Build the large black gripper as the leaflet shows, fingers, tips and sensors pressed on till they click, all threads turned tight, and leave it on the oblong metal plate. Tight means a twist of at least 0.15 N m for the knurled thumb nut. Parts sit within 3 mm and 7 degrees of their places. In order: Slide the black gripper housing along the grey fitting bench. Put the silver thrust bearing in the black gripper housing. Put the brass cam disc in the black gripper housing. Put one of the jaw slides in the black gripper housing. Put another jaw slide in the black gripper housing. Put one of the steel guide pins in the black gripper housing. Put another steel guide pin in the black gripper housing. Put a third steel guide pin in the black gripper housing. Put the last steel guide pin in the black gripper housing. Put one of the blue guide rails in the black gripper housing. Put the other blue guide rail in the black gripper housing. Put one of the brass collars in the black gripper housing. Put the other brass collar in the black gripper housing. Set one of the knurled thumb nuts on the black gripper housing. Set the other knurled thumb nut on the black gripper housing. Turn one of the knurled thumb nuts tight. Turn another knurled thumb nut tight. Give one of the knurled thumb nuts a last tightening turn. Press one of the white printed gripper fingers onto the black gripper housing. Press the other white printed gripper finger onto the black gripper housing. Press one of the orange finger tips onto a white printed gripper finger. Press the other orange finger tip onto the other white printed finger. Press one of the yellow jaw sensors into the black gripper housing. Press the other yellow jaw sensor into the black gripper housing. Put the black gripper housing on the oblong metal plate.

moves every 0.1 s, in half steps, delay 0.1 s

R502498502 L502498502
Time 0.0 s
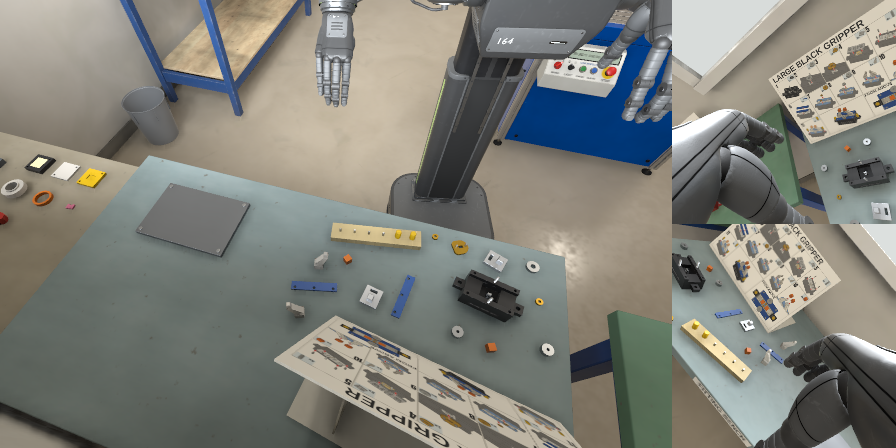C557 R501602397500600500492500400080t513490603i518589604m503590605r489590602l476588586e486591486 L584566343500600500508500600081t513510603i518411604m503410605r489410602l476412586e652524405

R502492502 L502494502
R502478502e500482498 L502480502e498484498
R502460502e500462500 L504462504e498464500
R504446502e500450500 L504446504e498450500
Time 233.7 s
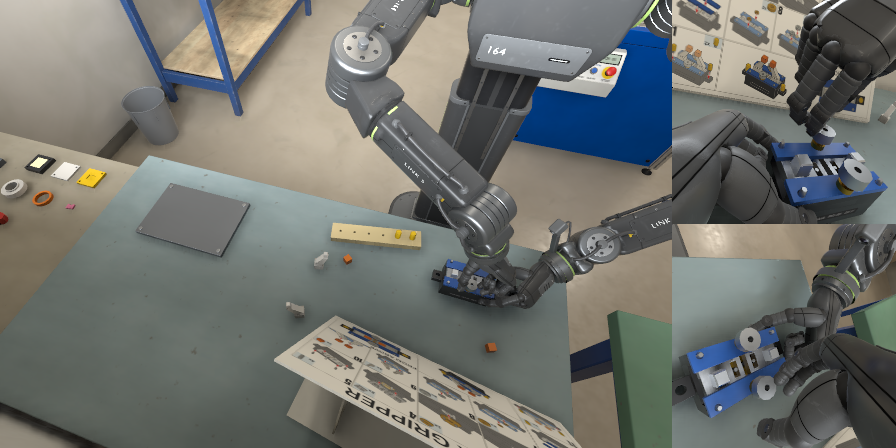C557 R560649316476595479595527513031t513518605i520562606m505561605r492533555l482533550e507579377 L571663319419553527531500595035t512494605i512429606m505463553r492464547l481465543e679610351

R510462549535468481500e513472489
R513462541528472480500i500499500e513478489
R513462533524476478500e511476493
R512464527518480478500e509482493
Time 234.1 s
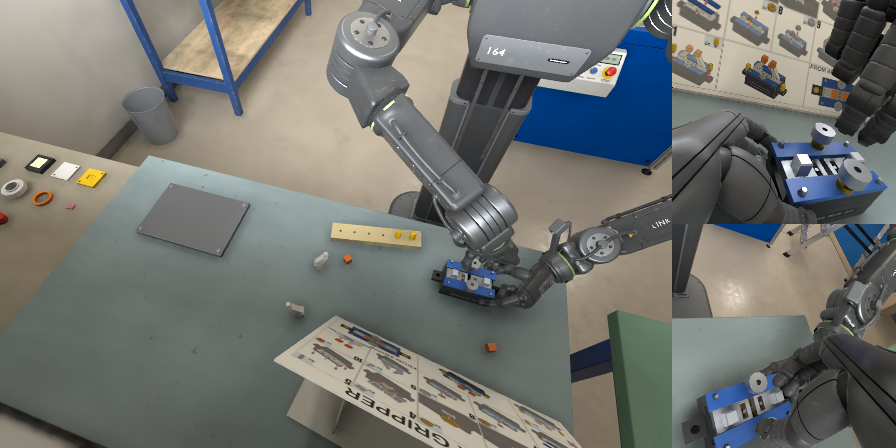C557 R562643324490599493593512533030t513518605i520560606m505561605r492533555l482533550e508574376 L572663319420553527531500595035t512493605i513429606m505463553r492464547l481465543e679610351

R510470521515484481500e509486493
R509476517511488485500e508492495
R505484512 Lt500479498
R503490508504496496500
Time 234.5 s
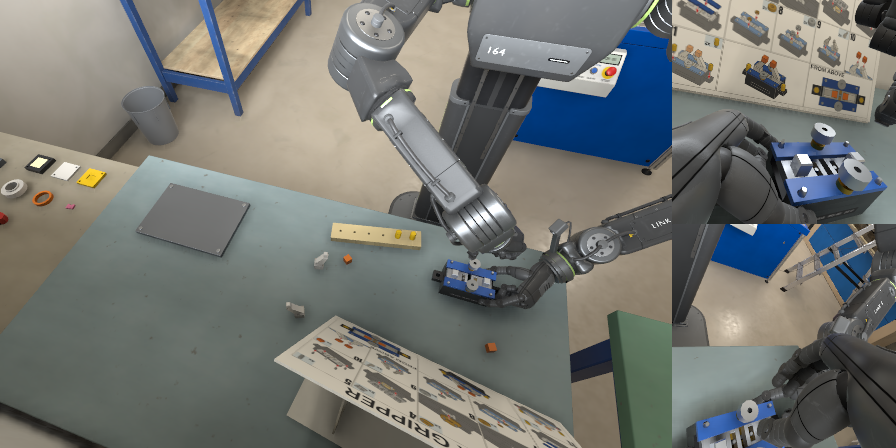C557 R564639327499600499591501541030t513518605i520560606m505561605r492533555l482533550e509572375 L572663319420553527531500595035t512493605i513429606m505463553r492464547l481465543e679610351

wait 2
Lt501477496i502521497
Lt501476496i502522497
hold
Lt501478497i502521497
Lt501480498i502518498
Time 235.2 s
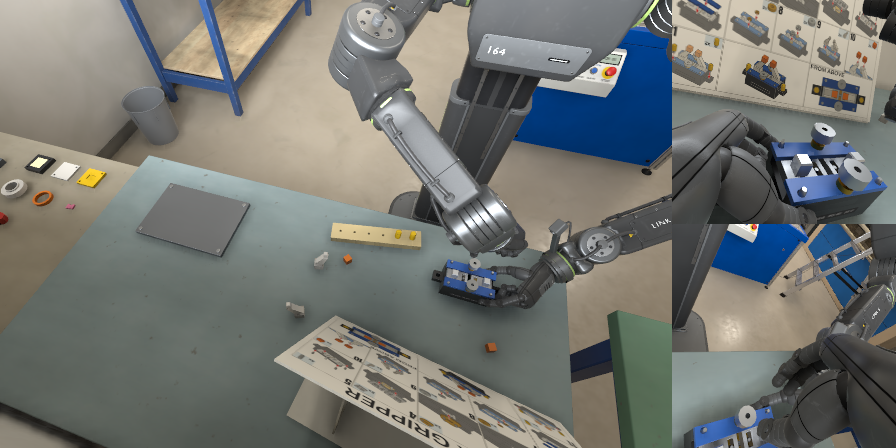C557 R564638327500600500591500542030t513518605i520560606m505561605r492533555l482533550e509572375 L572663319420553527531500595036t512494604i513428605m505463553r492464547l481465543e679610351

R500500502 Lt500483498i501516498
Lt500484499i501514499
Lt500485499i501513499
Lt500486499
Lt500483498i501514499
Lt501481498i502516499
hold
R500508502
R500530502 Lt501480498i501518498
R502548502 Lt501479498i501519498
R500550502
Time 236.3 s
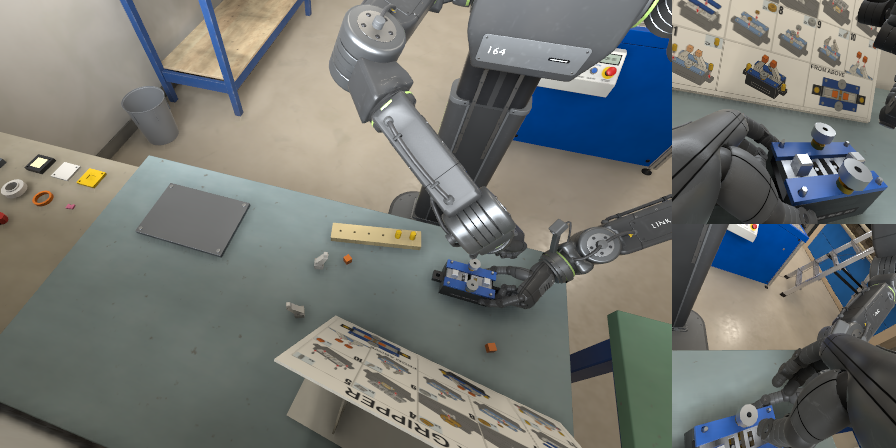C557 R565641327500600500591500542030t513518605i520560606m505561605r492533555l482533550e510575375 L572663319420553526531500595035t512493604i513428606m505463553r492464547l481465543e679610351

R500542504
R500524504
hold
hold
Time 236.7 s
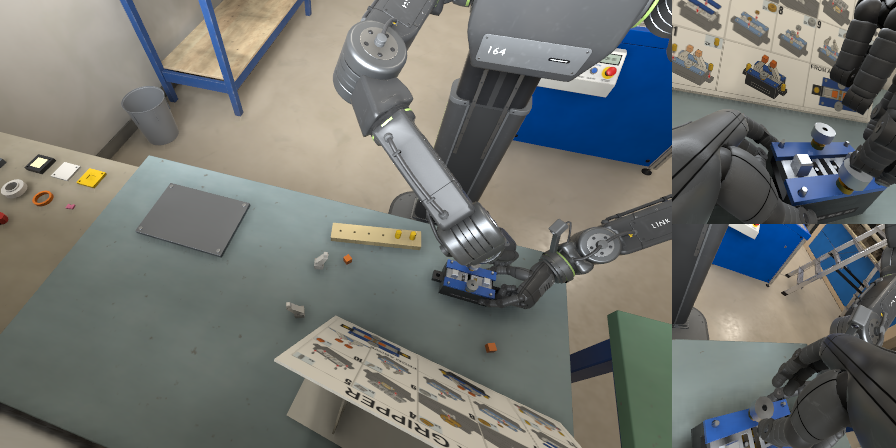C557 R565648327500600500591500542030t513518605i520560606m505561605r492533555l482533550e510578375 L572663319419553527531500595035t512493605i513429606m505463553r492464547l481465543e679610351

hold
R500508504498502500500e504498498
R500516504498504500500
R500524504
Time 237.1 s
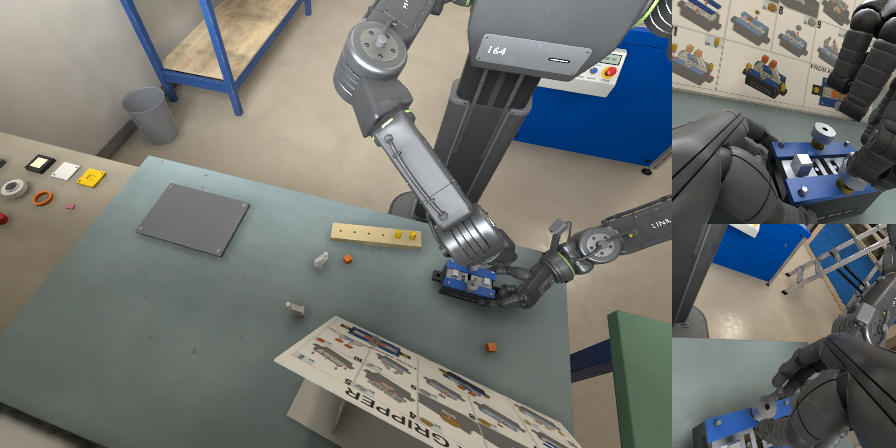C557 R565649327500600500591500541030t513518605i520560606m505561605r492533555l482533550e511578375 L572663319419553527531500595035t512493605i513428606m505463553r492464547l481465543e679610351

R500526502
R500522502
R500514502
hold
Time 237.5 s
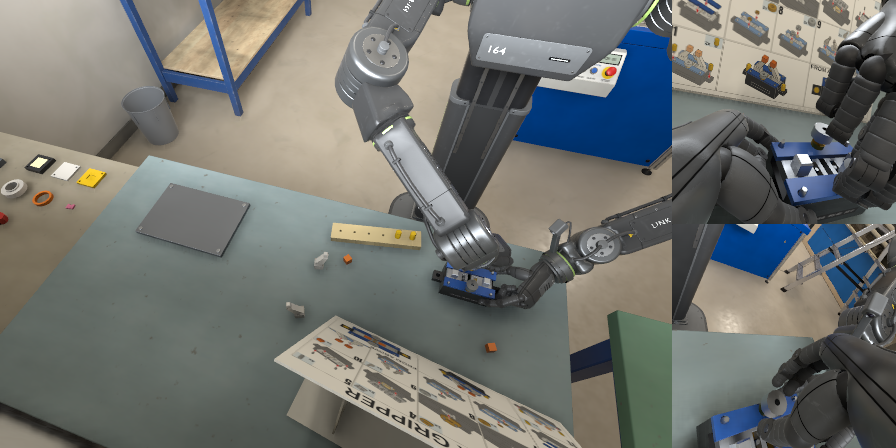C557 R565653327500600500591500540030t513518605i520560606m505561605r492533555l482533550e511581374 L572663319420553527531500595035t512493605i513428606m505463553r492464547l481465543e679610351

hold
hold
Rt500507500i500494500m500495500
hold
Rt500507500i500494500m500495500
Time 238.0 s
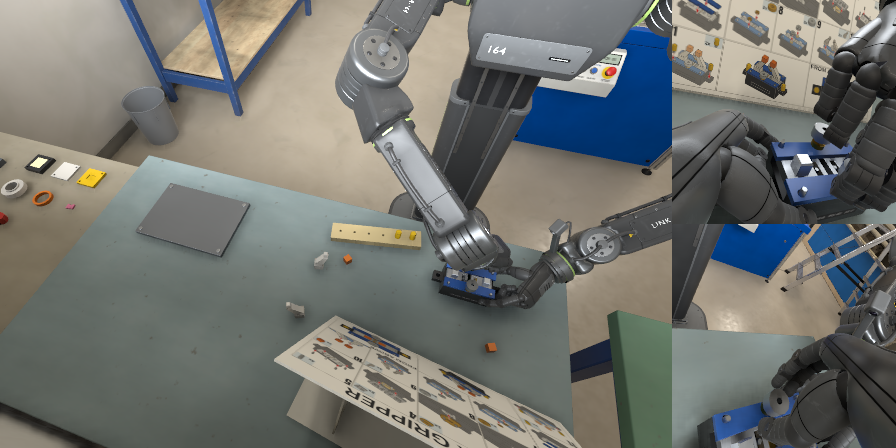C557 R565653327500600499591500540021t513522605i520556606m505557605r492533555l482533550e511581374 L572663319419553527531500595035t512493605i513428606m505463553r492464547l481465543e679610351

Rt500502499m500499499 Lt501478497i501520497
Rt500508498i499495499m500497499r500500499
Rt501510497i499494498m500496499r500500497l500500498
Rt501508498i499495498m500497499 Lt501480498i502518498
Rt501508498i499495498l501500498
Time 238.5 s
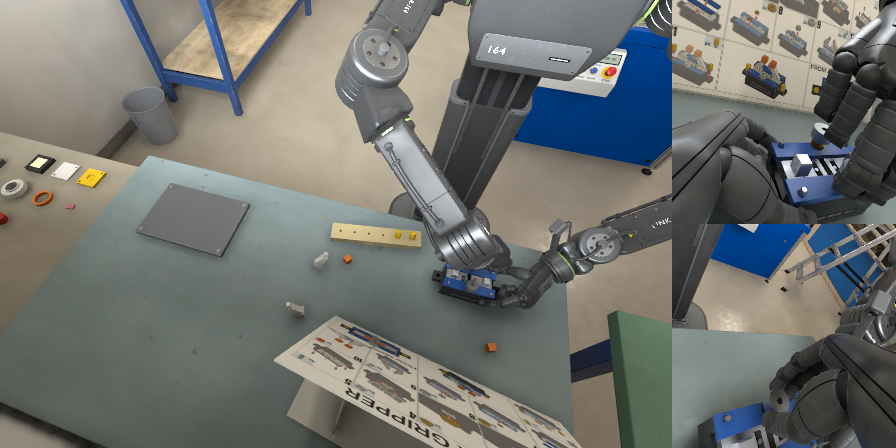C557 R565653327500600499591500540016t512526604i520554605m505554605r492533553l482533548e511581375 L572663319420553527531500595035t512494605i512429605m505463553r492464547l481465543e679610351

Rt501509497i499494498m500497499r500500498l501501498 Lt501482498i502516499
Rt501511497m500496499r500500498
Ri499493498r500500498l500500498
Rt502512496i499492498m500495498r500500498l500500498 Lt501480498i501518498
Rr500500498 Lt502478497i502520497
Ri499493498r500501498l500500498e498520502
Rt502511497e493538511
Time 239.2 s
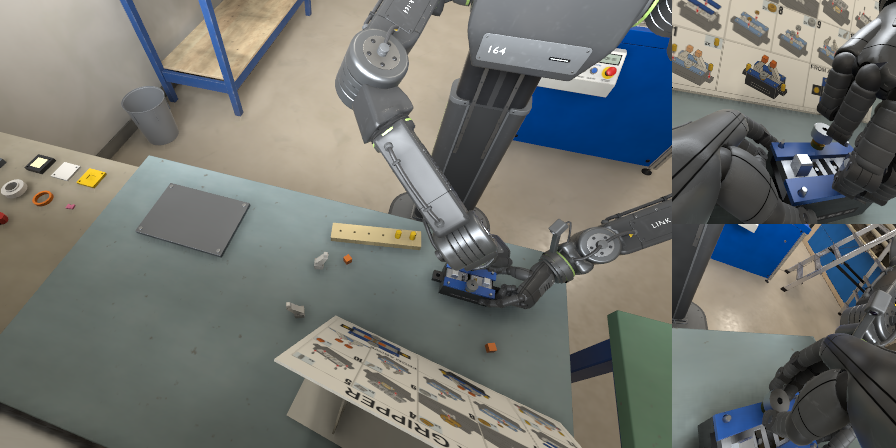C557 R565653327500600499591500540015t512526604i520553605m505554604r492534549l482534544e511581375 L572663319420553527531500595035t513493605i513429605m505463553r492464547l481465543e679610351

Rm500496499l500501499e493552513 Lt501480498i501518498
Rr499501499l500501499e495558516 Lt501482498i501516498
R498498504500518500500t502511497e484552523 Lt501484499i501513499
R498500504500562500500 Lt501485499
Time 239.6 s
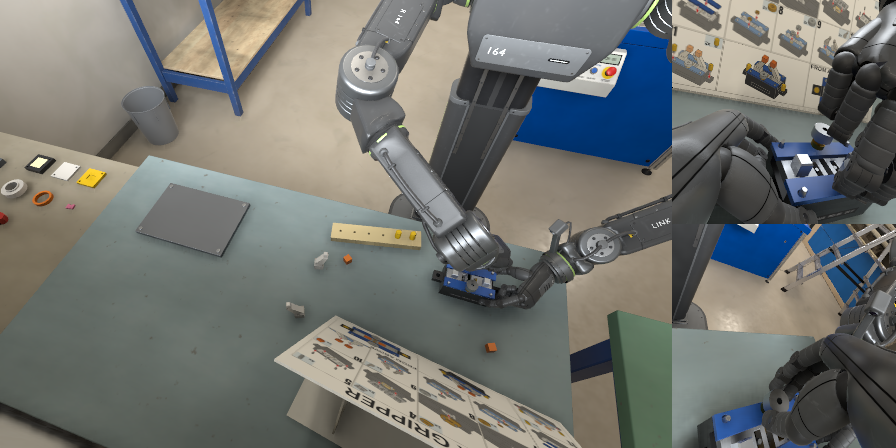C557 R565653327500600500592500538015t513526604i520553605m505554605r491535548l482535543e509590378 L572663319420553527531500595036t513494605i513429605m505463553r492464547l481465543e679610351

R498500502500604500500t502510497i499494498r500501499 Lt501486499i501512499
R498500502498630500500t502511497 Lt501483498i501514499
R498498502498636500500t502512497i498493498m500495498e435454541 Li501515499
R500498504498628498500t502513496i498491497m500494497r500501500e454452528
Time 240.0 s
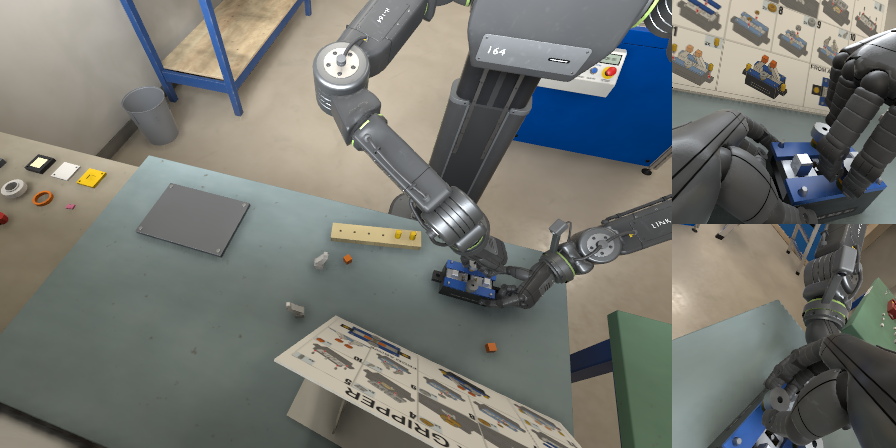C557 R564654327497600500596503473015t513526604i521554605m505554605r491536547l482535543e498589386 L572663319420553526531500595035t513493604i513428605m505463553r492464547l481465543e679610351

R500498506498618494500t501513496 Lt501485499
R502498506498616494500
R502498506498622496500t501514496
R502498502496634498500t502514495i498490497m499493497 Lt501483499i501516499
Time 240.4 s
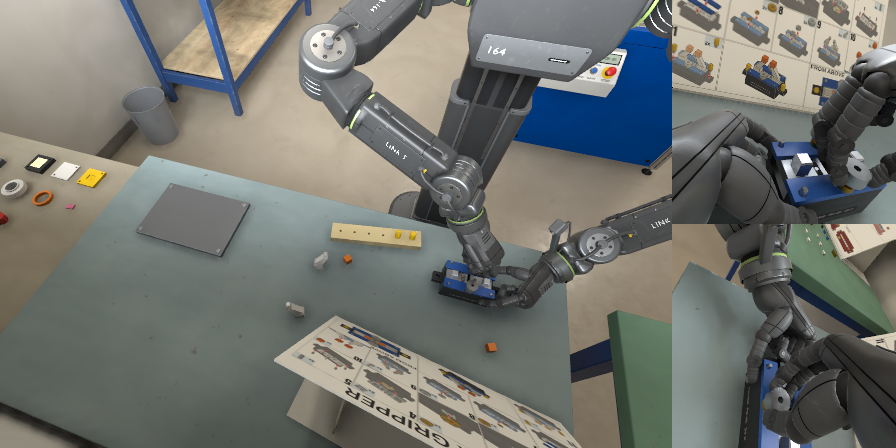C557 R564654327499600502557503418015t512527604i521554605m506554604r492536547l482535543e494588389 L571663319419553526531500595036t513493604i513428605m505463553r492464547l481465543e679610351

R502496500494640500500t503515495m499492497e545562480 Lt501481498i501517498
R502496500494640500500e565530455 Lt501480498i501518498
R506498502496634500500m500493498e584450419 Lt501479497i502520498
R506498502498630502500e618368392
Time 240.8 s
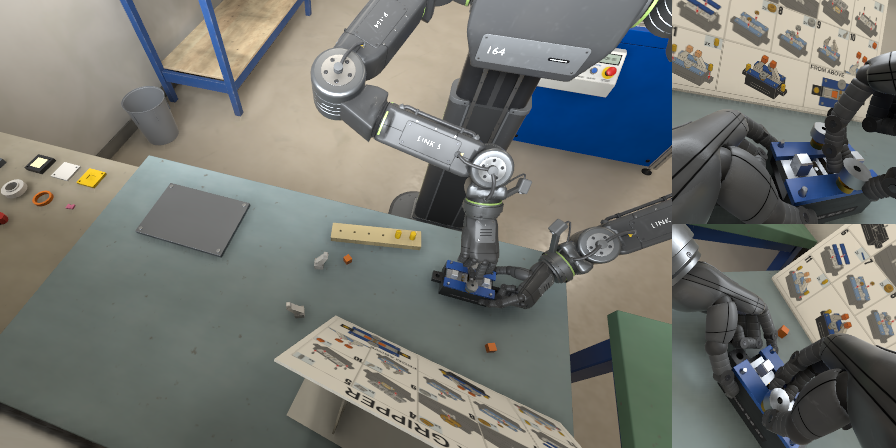C557 R565654327501600502480502402014t512526604i520553605m505553604r492536547l482535543e502593383 L571663319419553526531500595035t513493605i512428605m505463553r492464547l481465543e679610351

R500498502500634504500e654328392 Lt501480498i502519498e498502500
R494496500498640506500t505513496i498493498e672342416 Lt502480498i502517498
R490494501499644508500e676388444
R492492501498628506500t502508498i499496499m500495498e646434468 Lt502481498i501516498
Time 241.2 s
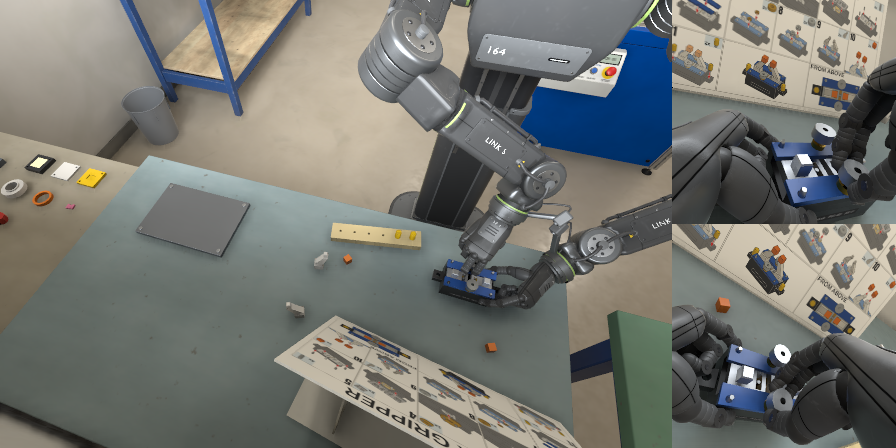C557 R565654327502600501416502445014t514526604i520553605m505554604r492536547l482535543e528568368 L572663319419553527531500595035t513494605i513429606m505463553r492464547l481465543e679610351

Rt498502499i500499499m500501500e589464487
R494494502500520502500t497501500i501501500m500503501e528490496 Lt501482498
R494496502502452502500t498500499i500502500m500503500e468502505
R496496502500402502500t499500499i500502500m500503500e431496513 Lt501483499i501515499
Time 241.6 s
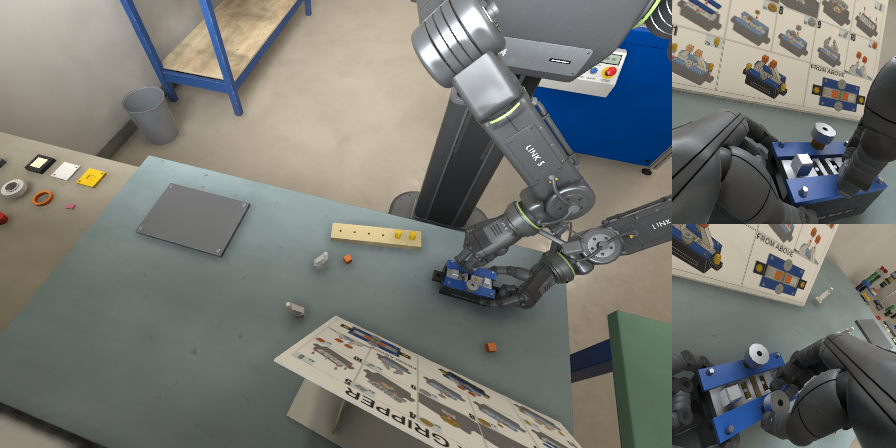C557 R565653327500600500406500466019t512523605i520554605m505556605r492536547l482535543e536563366 L572663319419553527531500595035t513494604i513429605m505463553r492464547l481465543e679610351

R496498504500376500500t499500499i500503500m500503500 Lt501484499i501514499
R500498506500366500500t499499499i500503500m500503500e392506531
R500498506500362500500m500501500e369528544 Lt501482498i501516499
R498498506500362500500t499500500e372528552 Lt501481498i501517499
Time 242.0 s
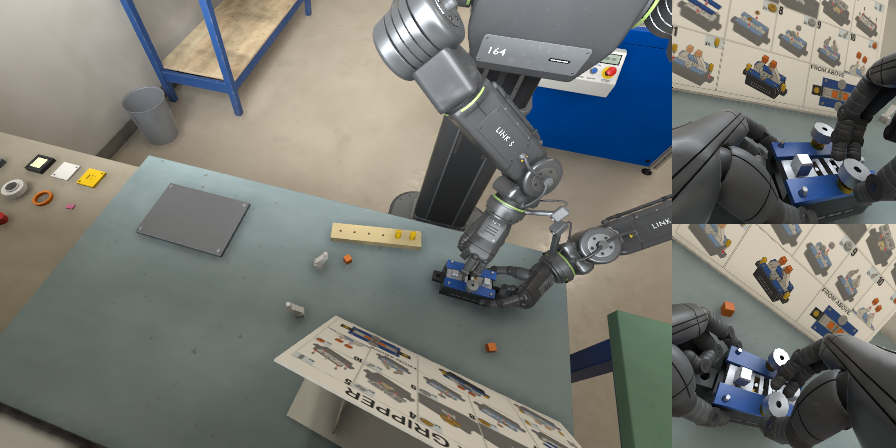C557 R565653327500600501453501412024t512522604i520557605m505559605r492536547l482535543e520564371 L572663319419553527531500595036t513494605i513428605m505463553r492464547l481465543e679611351

R496498504498362500500t500499500i500502500r500498502l500500502e388520555 Lt501480498
R498498504498360498500r500498503l500499503e408512553 Lt501479497i502519498
R498500504500360498500t501499500m500502501l500500502e433498543 Lt501476497i502522497
R498500504500374498500r500499502l500500501e468480525 Lt502475496i502523496
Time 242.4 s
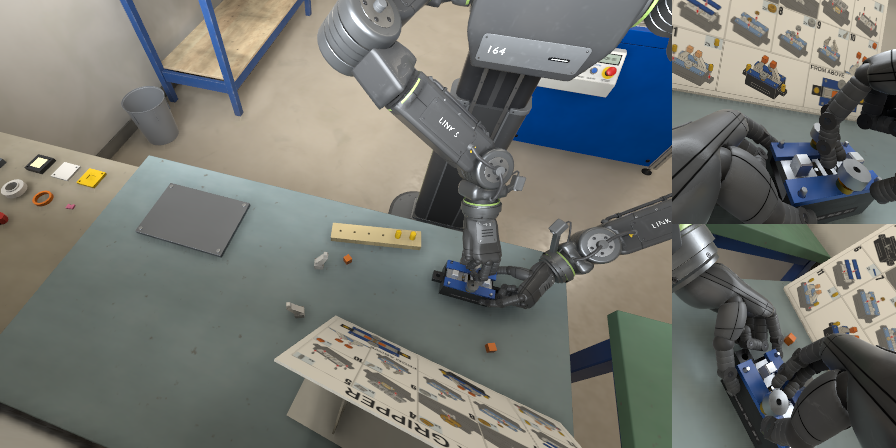C557 R565654327498600502531502405025t512521604i520559605m505559605r492534550l482534545e504566379 L572663319419553526531500595035t512493605i512428606m505463553r492464547l481465543e679611351

R498496500498406496500r500499502l500500501 Lt502476497i502523497
R500494500496438496500r500499503l500500502e519460492 Lt502477497i502521497
R502496500498460496500t500499501r500500502l501498503 Lt501479497i502519498
R502498502498468498500r500500502e558444475 Lt501480497i502518498
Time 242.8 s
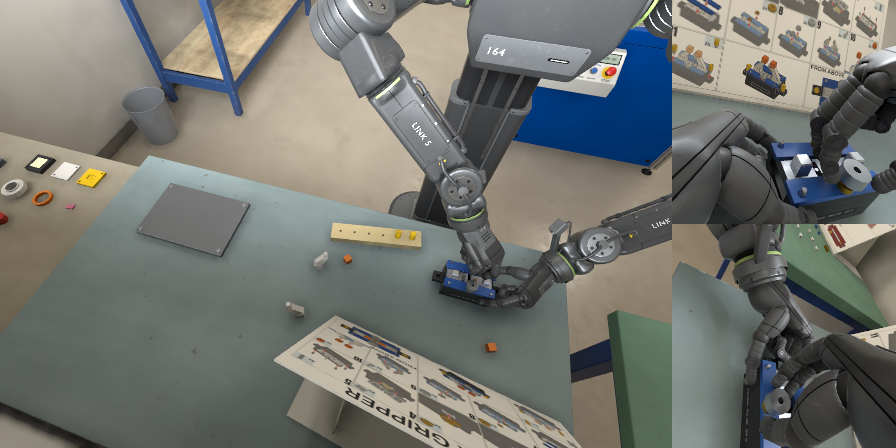C557 R565654327499600500570501429026t512520604i520559605m505559605r492533553l482534547e505560379 L572663319419553526531500595035t512493605i512429605m505463553r492464547l481465543e679610351

R504498496496474500500r500501503l501499502e523486488 Lt501481498i502517498
R500498498498472502500r500500502e459558517 Lt501482498i502516498
R496498504500472500500l500500501 Lt501484499i501515499
R495498510502468498500r500500501l500500501 Lt501485499i501514499
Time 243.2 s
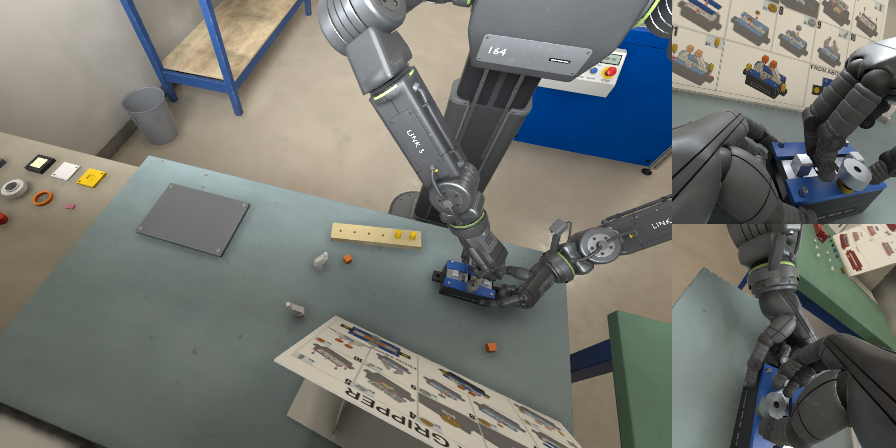C557 R565654326499600499580501441027t512519605i520559605m505559605r492534555l482533549e503564379 L572663319419553526531500595035t513494604i513428605m505463553r492464547l481465543e679611351

R497496508502462498500e456588530 Lt501486499i501512499
R498498504502436500500e476606522
R498500504500406500500 Lt501485499i501513499
R498500504500380498500 Li501514499
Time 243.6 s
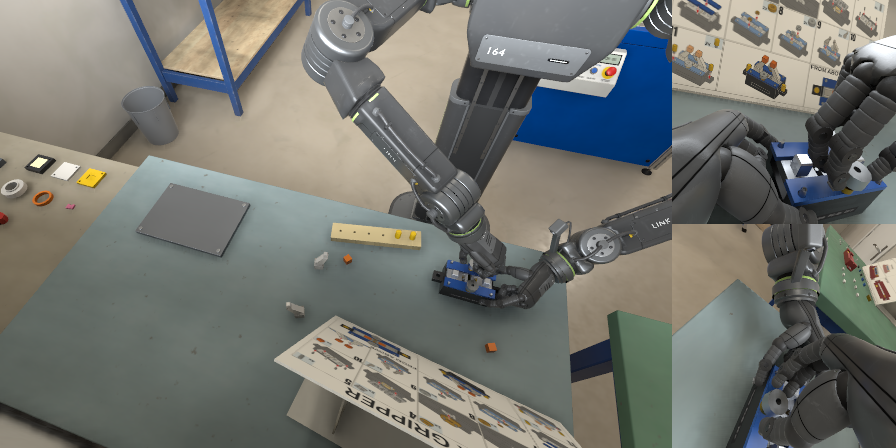C557 R565653327498600500596502470027t512519605i520559605m505559605r492534556l482533550e498579383 L572663319420553526531500595036t513494604i512428605m505463553r492464547l481465543e679610351

R500498506500372496500t500503500i500499501m501498500e565562463
R502496504500394496500t500506500i500496501m501495500
R504496504500426498500i500495500
R502498502500458500500t501503499i499497499m500498499
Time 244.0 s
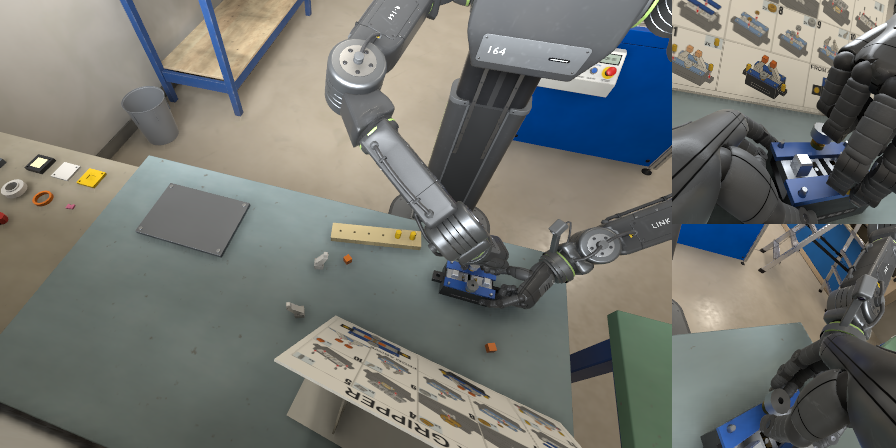C557 R565653327501600500595500532019t512524605i520556606m506556605r492534556l482533550e507588378 L572663319419553526531500595036t513494604i512428605m505463553r492464547l481465543e679610351

Rt501514496i499492498m499494498r500500498l500500499
Rt502521492i498490497m499490496l500500498
Rt502525490i498488496m499488495r500500497l501500498
Rl501500498
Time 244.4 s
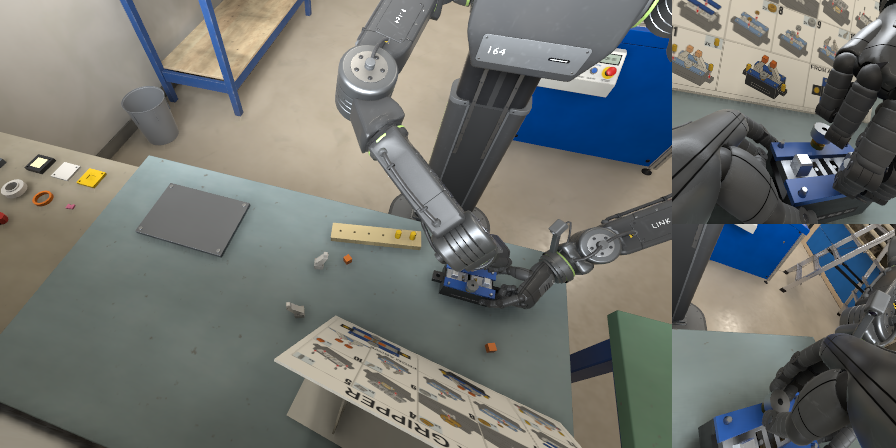C557 R565653327500600500592500540014t512526604i519553605m505554605r492534554l482533548e510588377 L572663319420553526531500595036t513494604i512428605m505463553r492464547l481465543e679610351

Rt503522491m500490496r500500498l501500498
R500498502498522500500t502520493i499490497m500491497r500500498
R500498502498564500500t502519493i499491497m500492497r500500498l500500498e452486528
R500498502500606500500t501517494i499492497m500493497r500500498l500500498
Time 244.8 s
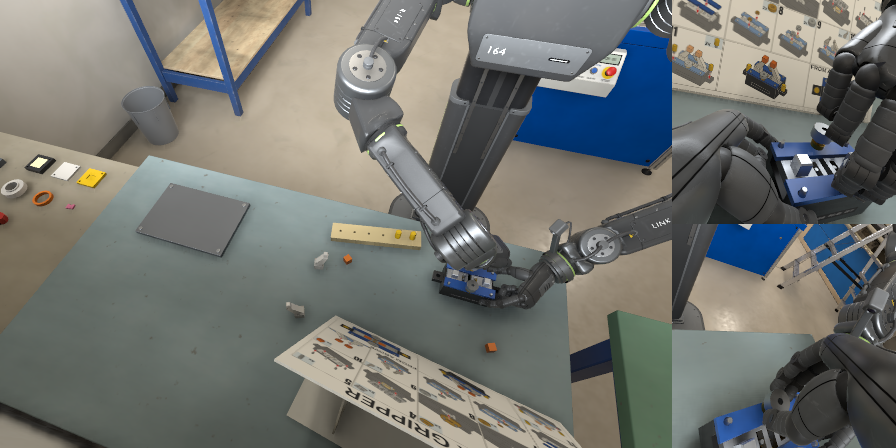C557 R565653327499600499596501528014t513527604i520553605m505553605r492533551l483533546e507587378 L572663319419553526531500595036t512494604i512428605m505463553r492464547l481465543e679610351

R498498502500628500500t501514496i499493498m500494498r500500498e431450542
R500498504498626498500t501511496i499494498m500495498r500500498l500501498e454422524
R500498504498604496500r500501498e484406501
R500498504498580496500t500510497
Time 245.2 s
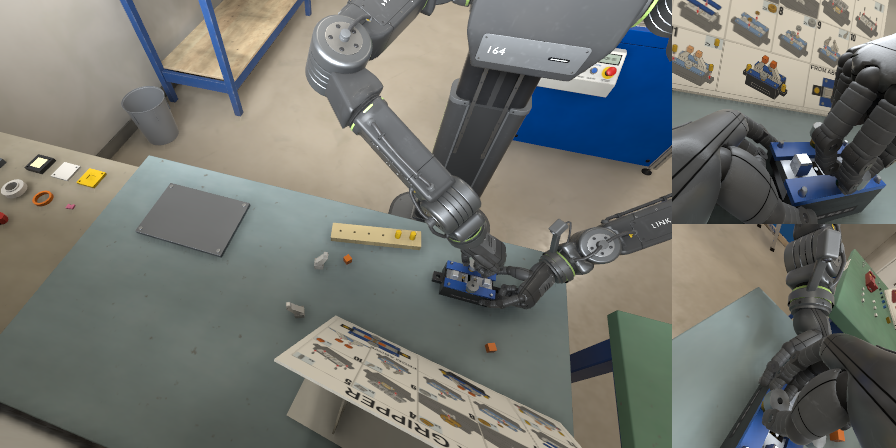C557 R565654327498600499591502459015t513526604i520553605m505554605r492534549l482534544e498576383 L572663319419553526531500595035t513493604i512428605m505463553r492464547l481465543e679611351

R500498504500564496500t500514496i499493498m500494498l500501499e530410480
R500498506502558498500t501519493i498491497m500492497r499501499e511460493
R503500508502568498500t501520493i498490497
R500500506500596500500
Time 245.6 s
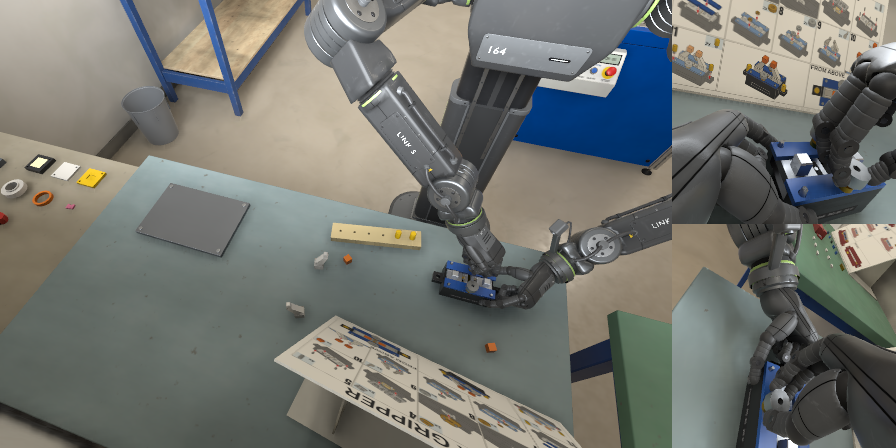C557 R565654327499600501570502429014t511527604i520553605m505554605r491535548l482535543e500567381 L572663319419553526531500595036t513493604i512428605m505463553r492464547l481465543e679610351

R498498500498624500500t503518494i499491497m500490496r500501499e485602515
R496496496494640500500t505516494 Lt500484498i502515499
R498496496494646500500t505515495e551554466 Lt500483498
R500498500496646500500t503514495i498492498m499492497r500501500e584506441
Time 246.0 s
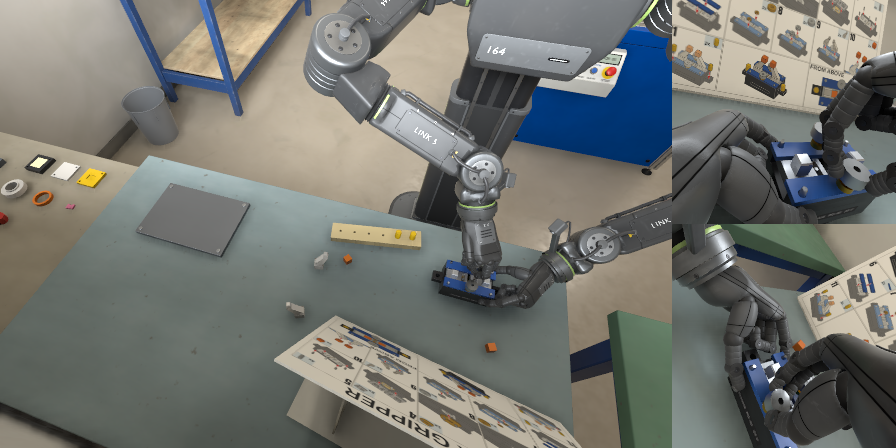C557 R565654327500600502504502400014t512526604i520552605m506554605r491536547l482535543e500582382 L571663319419553526531500595035t513493604i513428605m505463553r492464547l481465543e679611351

R500498500498646502500i498493498e618452422 Lt500484499
R500498502498644504500t502514496m499494498e650410420 Le498500500
R498496502498644504500i499494498e669398430
R496496502500646506500m500494498e671414450
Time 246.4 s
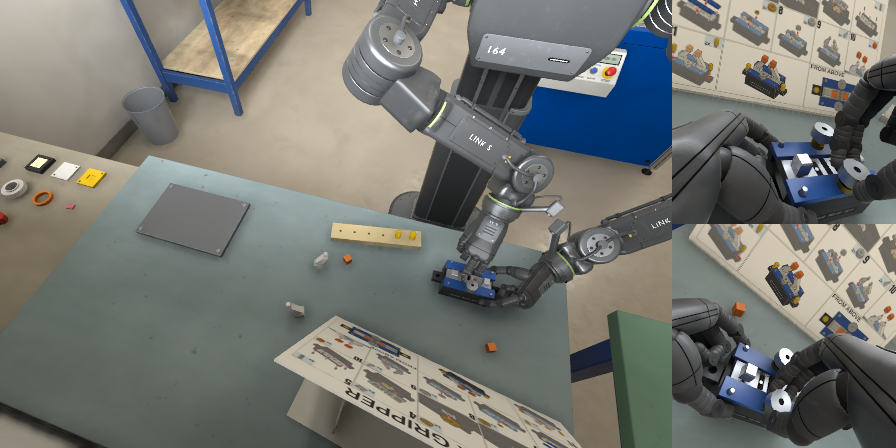C557 R565654327502600501428502430014t512526604i520553605m505553605r492536547l482535543e522571369 L571663319419553526531500595035t513493605i513428605m505463553r492464547l481465543e679611351

R498494502500624504500t501508498i499496499m500497499e636442473
Rt500501500i499500500m500501500 Lt500483498i501517499
R498496504500512502500t499500500i500501500e518492499 Lt500482498i501518498
R496498504500446502500t500499500i500502500m500502500e464504505 Lt500481498
